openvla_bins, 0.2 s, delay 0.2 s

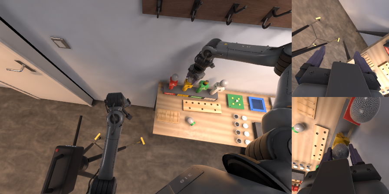R 313 -121 850, 0 36 93, -43 -84 33, 54. L -149 70 751, -6 26 96, 85 -49 19, 94. Base. Camera 966, 0 -36 -93

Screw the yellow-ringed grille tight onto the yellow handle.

128 128 128 128 150 184 116 128 128 128 128 128 128 255 128 128 128
